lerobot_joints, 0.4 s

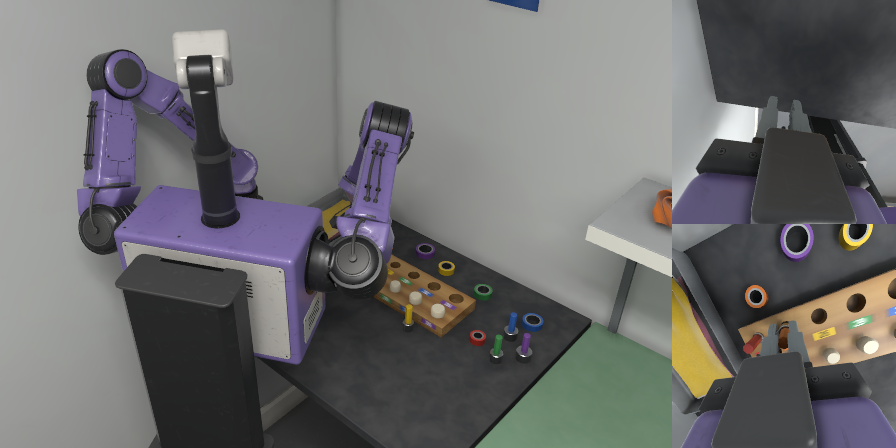R joints 126 0 18 95 110 40 -91, 567 -174 83, 26 -21 -94, -62 -78 0, 15. L joints 153 8 32 129 -25 -43 39, 361 100 168, 0 0 -100, -48 -88 0, 20. Torso joints 770. Base. Camera -874 -492 1159, 79 24 -57, 28 -96 -2
{"right_j1.pos": 126.5, "right_j2.pos": -0.1, "right_j3.pos": 18.3, "right_j4.pos": 94.5, "right_j5.pos": 110.2, "right_j6.pos": 39.6, "right_j7.pos": -91.3, "right_grip.pos": 16, "left_j1.pos": 152.8, "left_j2.pos": 8.4, "left_j3.pos": 31.9, "left_j4.pos": 128.9, "left_j5.pos": -25.1, "left_j6.pos": -42.6, "left_j7.pos": 39.1, "left_grip.pos": 21, "t1.pos": 769.6, "forward.pos": 0.0, "left.pos": 0.0, "turn_left.pos": 0.0}

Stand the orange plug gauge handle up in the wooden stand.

{"right_j1.pos": 125.5, "right_j2.pos": -0.1, "right_j3.pos": 18.3, "right_j4.pos": 93.8, "right_j5.pos": 109.8, "right_j6.pos": 39.5, "right_j7.pos": -91.2, "right_grip.pos": 9, "left_j1.pos": 152.4, "left_j2.pos": 8.4, "left_j3.pos": 31.8, "left_j4.pos": 128.5, "left_j5.pos": -25.0, "left_j6.pos": -42.8, "left_j7.pos": 38.9, "left_grip.pos": 21, "t1.pos": 769.5, "forward.pos": 0.0, "left.pos": 0.0, "turn_left.pos": 0.0}
